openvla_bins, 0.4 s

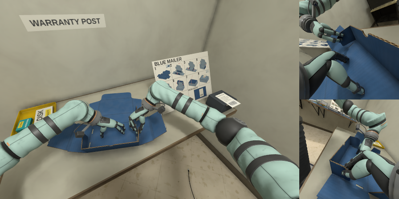R -54 139 547, 2 95 32, -100 5 -7, 0, tips 15 30 105, 22 40 105, 4 42 104. L -176 165 588, 0 76 65, -96 17 -20, 81, tips 13 10 103, 18 -89 104, 3 -91 105. Base. Head -10 30. Camera 520, 3 -77 -64

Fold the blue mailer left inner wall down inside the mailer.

127 128 135 119 129 127 0 128 128 128 128 128 128 128 128 128 128 128 128 128 128 128 225 129 124 128 128 128 128 128 129 128 128 128 128 128 128
